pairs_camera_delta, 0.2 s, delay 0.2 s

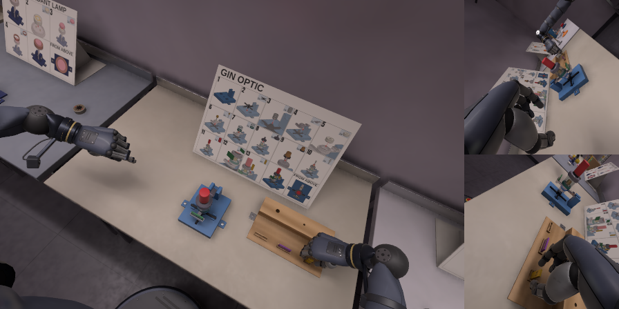R 238 318 707, -12 56 82, -88 -44 18, 14, tips 15 26 124, 16 68 125, 6 43 74, -10 40 65, -21 39 59. L -318 15 697, 36 40 84, -90 -8 42, 28, tips 15 -17 124, 15 -77 125, 6 -43 74, -9 -40 66, -21 -39 60. Camera 1647, 12 -56 -82

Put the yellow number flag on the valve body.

R: position x=+0 y=+0 z=+0 grip=-8 thumb thumb_x=+0 thumb_y=+7 thumb_z=+1 index index_x=+0 index_y=-5 index_z=+0 middle middle_x=+0 middle_y=+1 middle_z=+1 ring ring_x=+0 ring_y=+0 ring_z=+1 little little_x=+1 little_y=+0 little_z=+0 | L: position x=+0 y=+0 z=+0 grip=-1 thumb thumb_x=+0 thumb_y=+0 thumb_z=+0 index index_x=+0 index_y=+0 index_z=+0 middle middle_x=+0 middle_y=+0 middle_z=+0 ring ring_x=+0 ring_y=+0 ring_z=-1 little little_x=+0 little_y=+0 little_z=+0
